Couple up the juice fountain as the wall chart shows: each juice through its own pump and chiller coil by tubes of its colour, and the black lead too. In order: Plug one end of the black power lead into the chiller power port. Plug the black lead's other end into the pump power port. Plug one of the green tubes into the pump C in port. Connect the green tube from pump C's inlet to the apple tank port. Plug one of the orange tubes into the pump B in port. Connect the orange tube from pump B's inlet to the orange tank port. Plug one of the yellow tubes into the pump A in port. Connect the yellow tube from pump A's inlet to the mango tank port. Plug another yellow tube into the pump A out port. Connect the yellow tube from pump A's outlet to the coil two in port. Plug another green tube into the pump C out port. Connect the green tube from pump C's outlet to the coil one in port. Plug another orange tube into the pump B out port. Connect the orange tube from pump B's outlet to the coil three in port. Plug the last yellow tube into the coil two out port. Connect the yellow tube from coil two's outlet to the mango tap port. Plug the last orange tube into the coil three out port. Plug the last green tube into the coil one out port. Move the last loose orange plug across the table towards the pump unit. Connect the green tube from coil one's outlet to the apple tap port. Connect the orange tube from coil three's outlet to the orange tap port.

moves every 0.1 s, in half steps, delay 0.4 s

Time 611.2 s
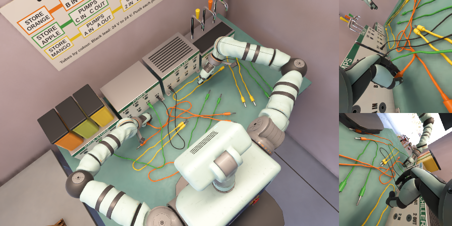C567 R517742391491599509423499437013t515522591i514557592m505537562e603703375 L443766349489599510440501420010t513471603i517448604m504448605e404692267

L494498510
hold
hold
hold
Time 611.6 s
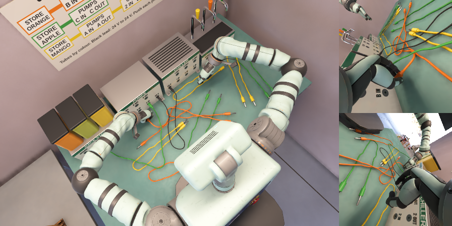C567 R517742392491599509423499437013t515522591i514557592m505537562e603703375 L443766354491599512423501436010t513471603i517448604m504448605e405698270

L493500499502502501500
L487502503502504504500
L488502505
L489500507502502501500
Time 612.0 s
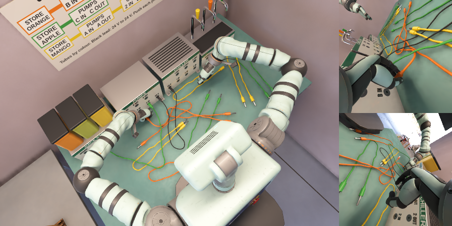C567 R517742391491599509423499437013t515522591i514557592m505537562e603703375 L443766355491599513423501437010t513471603i517448604m504448605e405700271

L491496508
L492492509
L492492509t500486495i500509497
L494494508
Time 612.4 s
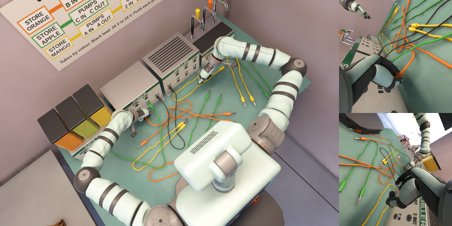C567 R517742391491599509423499437013t515522591i514557592m505537562e603703375 L441767356490598514421500438010t513471603i517448604m504448605e406701271

hold
L497496500
hold
hold
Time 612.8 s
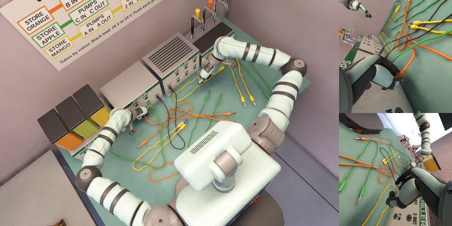C567 R517742391491599509423499437013t515522591i514557592m505537562e603703375 L438767359490598514421501439010t513471603i517448604m504448605e406702272

Lt500489496i500507498m500505498
Lt500496499i500503499m500502499
Lt500501500i500499500m500499500
Lt500501500m500499500
Lt499502500i500498500m500498500
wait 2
Lt500501500m500499500
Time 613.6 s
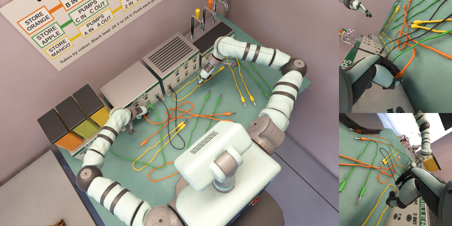C567 R517742391491599509423499437013t515522591i514557592m505537562e603703375 L438766359490598514421501439011t514471603i518448605m503448605e407702273

Lt500502500m500499500
Lt500503501m500499500
L501496496t500503501i500499501m500499500
L506498492498498499500
L512498489495498496500
L513496487494498495500t500501500
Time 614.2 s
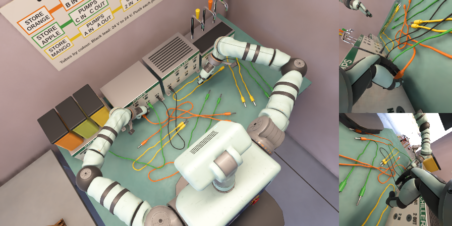C567 R517742391491599509423499437013t515522591i514557592m505537562e603703375 L438766359489598515421501439016t513474603i518445605m503445605e406702273

L512496486495496496500
L508498491497498497500
hold
hold
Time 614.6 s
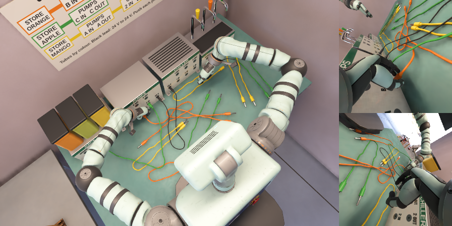C567 R517742391491599509423499437013t515522591i514557592m505537562e603703375 L440766358491599512422501438020t513477604i518444606m503444605e406702272

hold
L503496497t500496500i500506500m500505500
L504496498501500498500
Lt500496500i500506499m500505500
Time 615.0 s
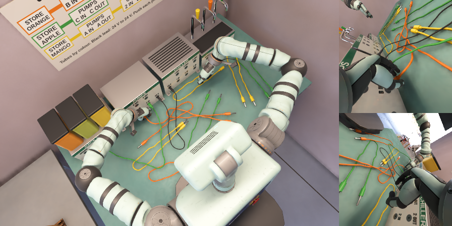C567 R517742391491599509423499437013t515522591i514557592m505537562e603703375 L441767357493599510422500437021t513477604i518444606m503444605e406701272

Lt500496500i500507499m500505500
Lm500505500
Lt500496500i500504500m500505500
Lt500501500i500504500m500500499
Li500504500m500499499
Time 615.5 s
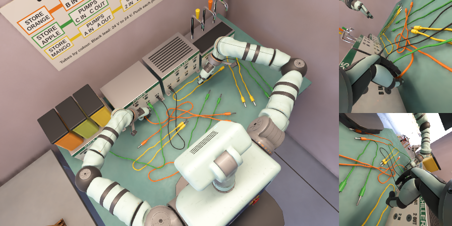C567 R517742391491599509423499437013t515522591i514557592m505537562e603703375 L441766357493599510422501437011t513473604i518451605m503449605e406702272

L497496500t500491497i499504498m500504498
L495496503t502474490i498514493m501510496
L492496506t505462479i498522486m501514493
L490496509t505461476i497525484m501515492e505496509
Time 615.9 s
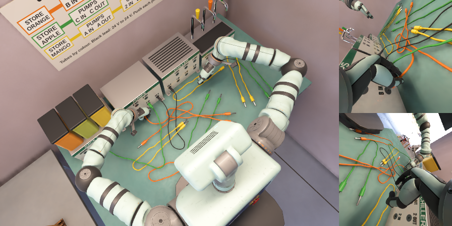C567 R517742391491599509423499437013t515522591i514557592m505537562e603703375 L442766357493599510422501437008t513473605i518455605m503451605e406702272

L487498513t505460474m500515492e505498509
L487498513i497526483m500516492
L483498514i497527483
L480500517
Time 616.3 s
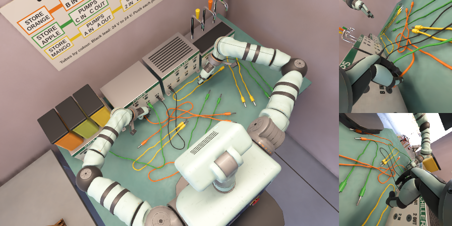C567 R517742391491599509423499437013t515522591i514557592m505537562e603703375 L441766357494599510422501437004t514470604i519456605m505452605e407702273

L479500519502498501500
L484500516
hold
L489500509
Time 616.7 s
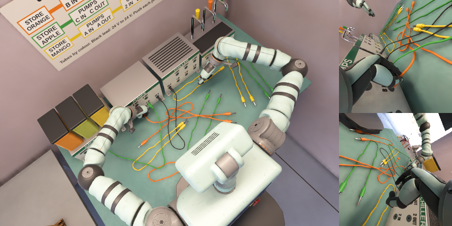C567 R518741391491599509423499437013t515522591i514557592m505537562e603703375 L439766359494599510422501437003t514469604i518455605m504452605e408702274

hold
hold
L493500505t504463478i497525485m499515492
L496500502t501479490i498512493m499506496
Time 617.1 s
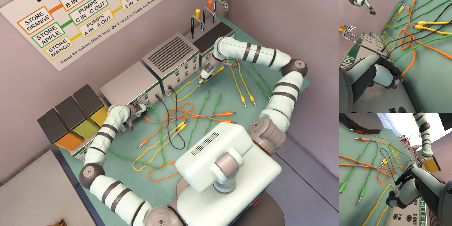C567 R517741391491599509423499437013t515522591i514557592m505537562e603703375 L438766361494599510422501437003t514469604i519455605m505452605e408703275

Lt499499499i499496499m499497499
Lt498507501i500490500m498493500
Lt497508501i500489500m499493500
L500496500t496508501i500492501
L503486497t496506500i500497500m499498500
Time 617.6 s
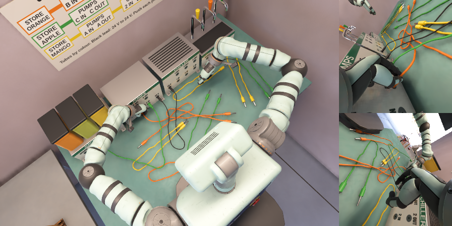C567 R517742391491599509423499437013t515522591i514557592m505537562e603703375 L438766361493599510423501437004t514470604i518455605m506452605e408703275

L504474493497500500500t499501500
L504468483497490500500t500499500i500501500
L506470474500478500500t501498500
L504484470501470498500
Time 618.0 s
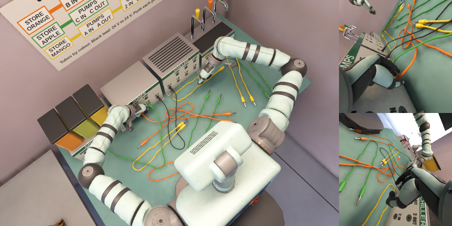C567 R517742391491599509423499437013t515522591i514557592m505537562e603703375 L437766361493599511423502436020t513477605i518444605m504445605e408703275

L502496470498466499500
L500502472498464499500e504444493
L502504473500464500500e507444495
L502504470500464500500e505458494
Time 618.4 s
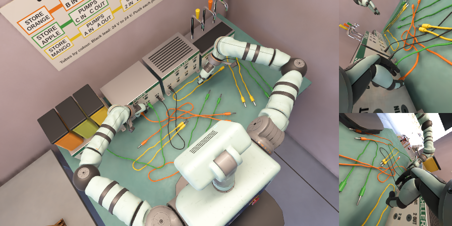C567 R517742392491599508423499437013t515522591i514557592m505537562e603703375 L438760358492599510429501430021t512478605i518444605m503444605e406696272

L503504469498464499500
L502502470498464499500
L500504472498462499500
L500504472500462500500
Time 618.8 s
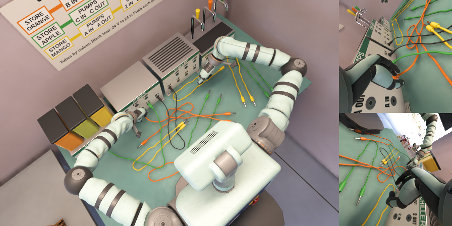C567 R517742392491599508423499437013t515522591i514557592m505537562e603703375 L438761352490599507450501413020t513477605i518445605m503444605e406684269

L500504472501462498500
L500504472501464498500
L500504472500464500500
L500502472500462500500
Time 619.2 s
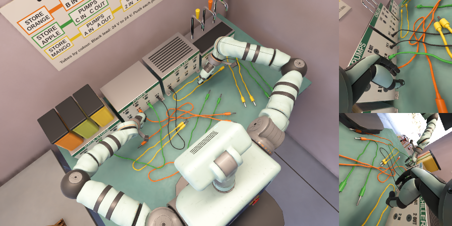C567 R517742391491599508423499437013t515522591i514557592m505537562e603703375 L439762347489599504473501404020t513477605i518445605m503444605e405684266

L500504472500462500500
L502504473500464500500
L502504473500464500500
L500504472498464499500e505498512
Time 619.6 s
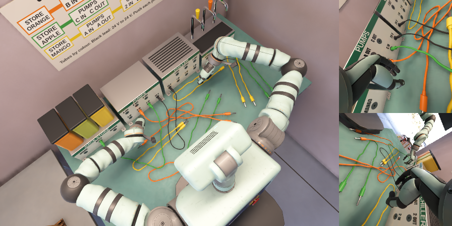C567 R517742391491599508423499437013t515522591i514557592m505537562e603703375 L438764340489599501505501400020t513477605i518445605m503444605e403687263

L500504472498464499500e507494516
L500504472500464500500
L500504472500464500500
L501502477500472500500
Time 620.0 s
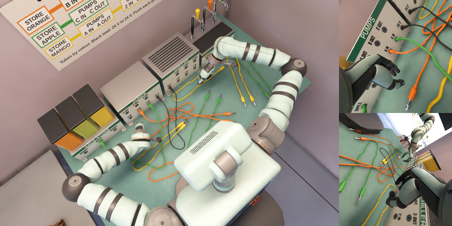C567 R517742391491599509423499437013t515522591i514557592m505537562e603703375 L438765335489599498530502405020t513477605i518445605m503444605e403689264

L500500484499482502500
L499498492499490502500
hold
L501498498
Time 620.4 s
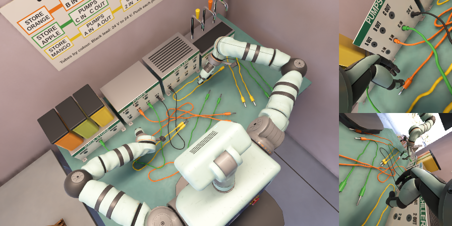C567 R517742391491599508423499437013t515522591i514557592m505537562e603703375 L438766328491600496555501417020t513477605i518445605m503444605e404689268

hold
hold
L501506498
L502516501
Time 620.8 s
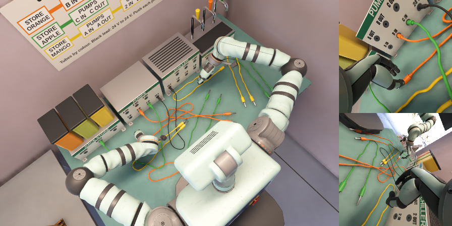C567 R517742391491599509423499437013t515522591i514557592m505537562e603703375 L438767326491599494565501424020t513477605i518445605m503444605e405689269

L502528501
L503534500
L501528498
L500516497501500498500
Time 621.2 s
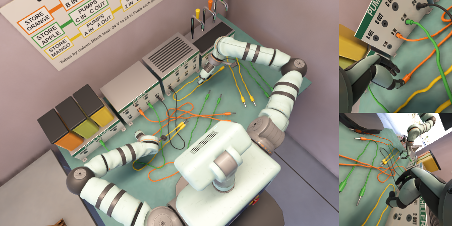C567 R517742391491599509423499437013t515522591i514557592m505537562e603703375 L439768326491599494565501424020t513477605i518445605m503444605e405689270

L501506498
hold
L500498497
hold
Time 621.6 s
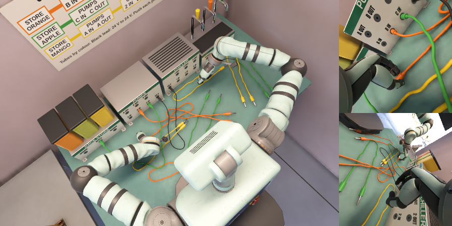C567 R517742392491599509423499437013t515522591i514557592m505537562e603703375 L439775326492599494565501424020t513477605i518445605m503444605e406695271

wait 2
Lt500495500i500504500m500505500
hold
Lt500495500i500505500m500505500
Lt500495500i500505500m500505500
Lt500498500i500501500m500501500
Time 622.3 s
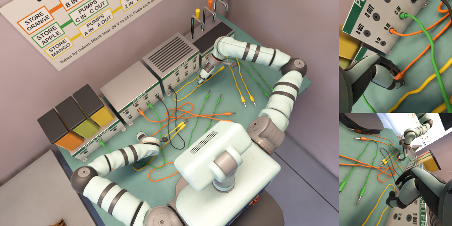C567 R517742391491599509423499437013t515522591i514557592m505537562e603703375 L439775327492600494565501424020t513477605i518445605m503444605e406696271

Lt501491497i499504498m500502499
Lt501484494i499508496m500504497
Lt502480492i499512495m501506497
hold
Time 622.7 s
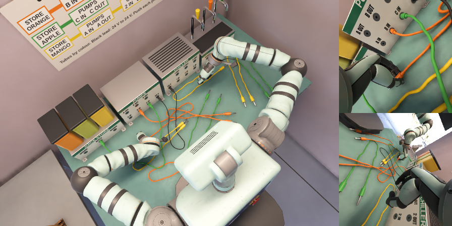C567 R517742391491599509423499437013t515522591i514557592m505537562e603703375 L439775327492600494565501424012t513474605i518449606m503449606e405696271

Lm501507497
Lm500507497
hold
L501490498
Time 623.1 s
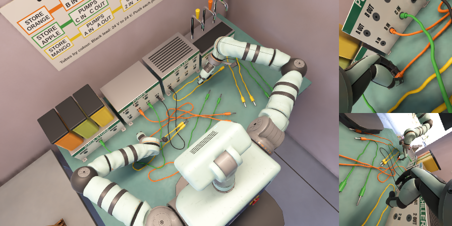C567 R517742391491599508423499437013t515522591i514557592m505537562e603703375 L439776326492600494565501424010t513471604i517449605m504449605e405696271

L501478498
L500458497
L497432497
L478426489
L445440475e478454430
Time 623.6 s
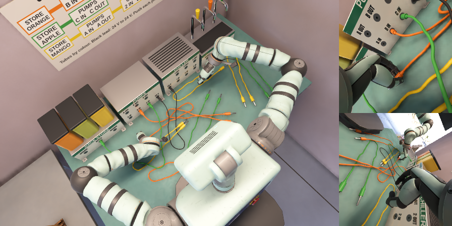C567 R517742391491599508423499437013t515522591i514557592m505537562e603703375 L439774327492600494565501424010t513471604i517449605m503449605e405695271

L426460464500506500500e473470407
L424478463500514500500e475488401
L435490469500524500500e482498407
L451494477499532502500
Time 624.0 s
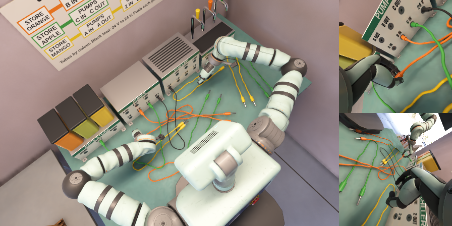C567 R517742392491599508423499437013t515522591i514557592m505537562e603703375 L435761325492600495565501424010t513471604i517449605m503449605e404686266

L461498481499534502500
L464498481502536501500
L466498482502536501500t501483493
L463498482500536500500
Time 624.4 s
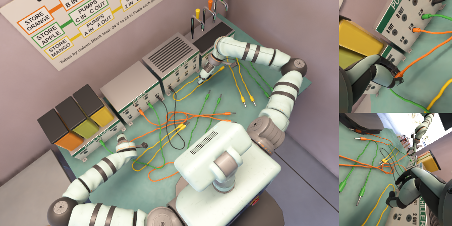C567 R517742391491599509423499437013t515522591i514557592m505537562e603703375 L420757318491600496553501415010t513471604i517449605m503449605e399682245

L464498481500536500500
L466498482500536500500
L466498482499536502500
L466496482499536502500
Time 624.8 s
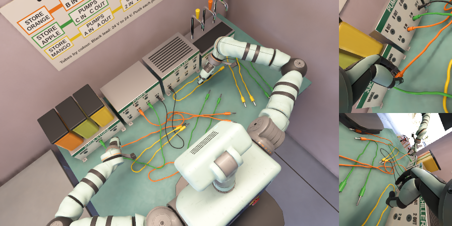C567 R517742391491599508423499437013t515522591i514557592m505537562e603703375 L412757315489599498528501404010t513471604i517449605m503449605e398682231

L463496482500536500500
L463498482500536500500
L464496483502538501500
L464496483502538501500t500483494
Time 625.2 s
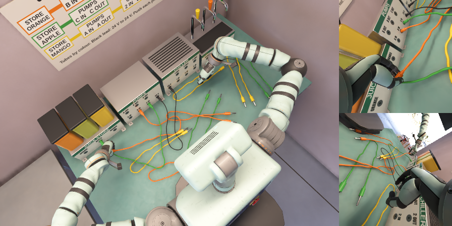C567 R517742391491599509423499437013t515522591i514557592m505537562e603703375 L405757311489599500504501400010t513471604i517449605m503449605e400681223

L466498482499536502500
L466498482500536500500
L467496483500538500500
L467496483502538501500
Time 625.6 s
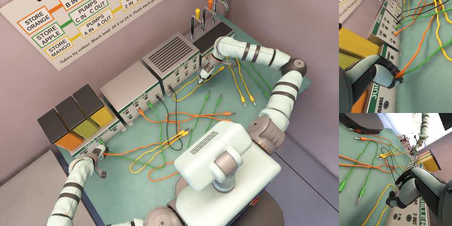C567 R517742391491599509423499437013t515522591i514557592m505537562e603703375 L395757307489599504473501404009t513471604i517449605m503450605e400681219

L467498483502536501500
L464498483500536500500
L466508487500534500500e492530525
L469530490499528502500e491548526
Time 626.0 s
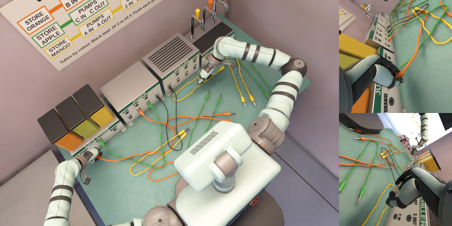C567 R517742391491599509423499437013t515522591i514557592m505537562e603703375 L387757304490599507447501415010t513471604i517449605m503450605e399686219

L478540495499518502500e492550525
L488534498e496540515
L497520500e499528504
Le500512500
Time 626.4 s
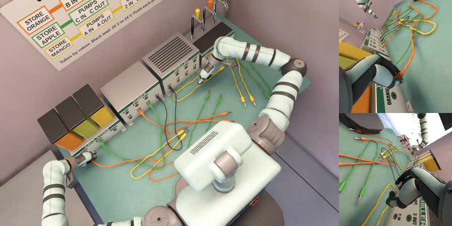C567 R517742391491599509423499437013t515522591i514557592m505537562e603703375 L379759301493599510426502432010t513471604i517449605m503450605e398691223

L501500498
hold
L501496498500502500500
L501496498t499483494
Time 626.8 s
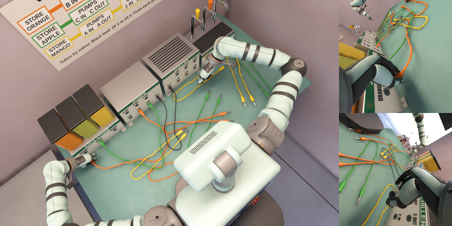C567 R517742391491599509423499437013t515522591i514557592m505537562e603703375 L377766301493599510423501436010t513471604i517449605m503450605e397701226

hold
hold
hold
hold
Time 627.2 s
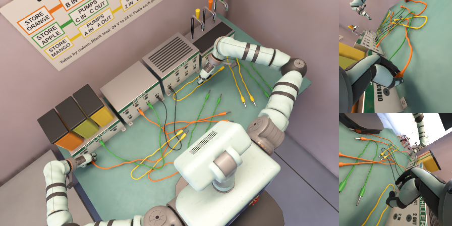C567 R517742391491599509423499437013t515522591i514557592m505537562e603703375 L377766301493599510422501437010t513471604i517449605m503450605e397701226

hold
L499498502500504500500
L495498503498508499500
L492496506497510497500
L490496509497512497500e499520533
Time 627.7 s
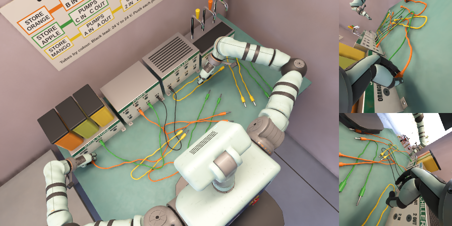C567 R517742391491599509423499437013t515522591i514557592m505537562e603703375 L377766301493599510422501437010t513471604i517449605m503450605e397701226

L488498511497508500500e500522528
L490498512497502500500e501516524
L491498511e501514521
L492496509e502512517
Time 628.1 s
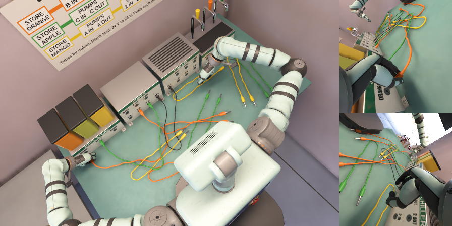C567 R517742391491599509423499437013t515522591i514557592m505537562e603703375 L376766302495599509419502441010t513471604i517449605m503450605e397702229

hold
L499496502
hold
hold
